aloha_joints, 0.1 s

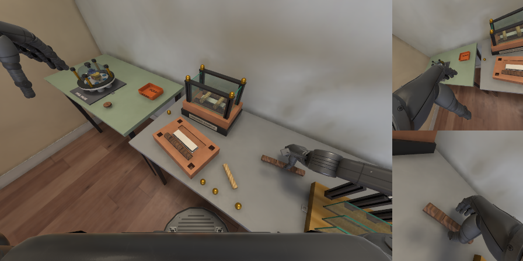R joints 38 86 -75 120 22 -49 87, 352 -421 63, 0 0 -100, 94 -35 0, 57, tips 15 11 124, 21 83 125, 4 83 125, -13 84 122, -28 85 109. L joints 87 73 -38 116 86 -106 37, 370 357 473, 0 0 -100, -100 0 0, 96, tips 15 12 123, 21 -106 124, 4 -106 125, -13 -107 122, -28 -104 102. Torso joints 364. Base. Head 0 51. Camera 67 -1 650, 62 0 -78, 0 -100 0
[1.522, 1.271, -0.671, 2.016, 1.492, -1.852, 0.648, 1.00, 0.015, 0.012, 0.123, 0.021, -0.106, 0.124, 0.004, -0.106, 0.125, -0.013, -0.107, 0.122, -0.028, -0.104, 0.102, 0.659, 1.507, -1.312, 2.095, 0.387, -0.849, 1.523, 0.59, 0.015, 0.011, 0.124, 0.021, 0.083, 0.125, 0.004, 0.083, 0.125, -0.013, 0.084, 0.122, -0.028, 0.085, 0.109, 0.364, 0.000, 0.000, 0.000, -0.001, 0.898]

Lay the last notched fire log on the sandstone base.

[1.522, 1.271, -0.671, 2.016, 1.492, -1.852, 0.648, 1.00, 0.015, 0.012, 0.123, 0.021, -0.106, 0.124, 0.004, -0.106, 0.125, -0.013, -0.107, 0.122, -0.028, -0.104, 0.102, 0.654, 1.507, -1.311, 2.087, 0.383, -0.865, 1.552, 0.60, 0.015, 0.010, 0.124, 0.021, 0.083, 0.125, 0.004, 0.083, 0.125, -0.013, 0.084, 0.122, -0.028, 0.085, 0.109, 0.364, 0.000, 0.000, 0.000, 0.000, 0.897]
